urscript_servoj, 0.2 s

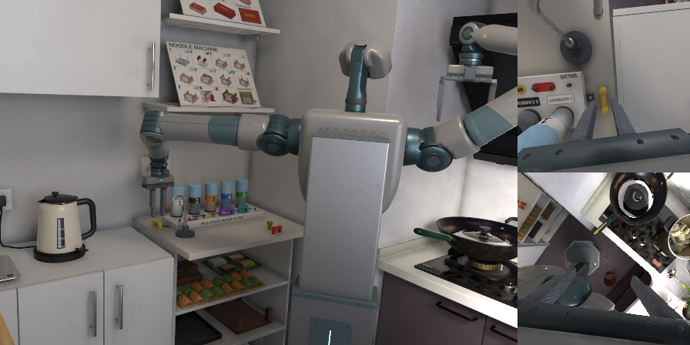R joints 32 130 25 133 -22 101 -126, 176 -328 569, 0 0 -100, -13 -99 0, 128. L joints 37 91 -64 76 -82 63 -143, 375 789 63, 0 0 -100, -81 59 0, 33. Torso joints 824. Base. Camera -1409 -33 651, 96 21 -19, 23 -97 6
servoj([0.5577, 2.2683, 0.4321, 2.3199, -0.3832, 1.7551, -2.1914]) # right
rq_move(0) # right
servoj([0.6373, 1.5886, -1.1245, 1.3215, -1.4250, 1.1059, -2.4950]) # left
rq_move(189) # left
set_torso([0.824])
set_base([0.000, 0.000, 0.0000])

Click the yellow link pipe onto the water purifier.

servoj([0.6267, 1.5698, -1.1329, 1.3013, -1.4242, 1.0875, -2.5193]) # left
set_base([0.000, 0.000, 0.0003])
